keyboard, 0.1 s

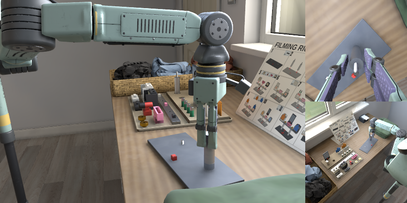R 121 279 617, 0 100 0, -46 0 -89, 33. Base. Camera 376, -1 29 96, 100 5 0

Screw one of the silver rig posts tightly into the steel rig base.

> q12
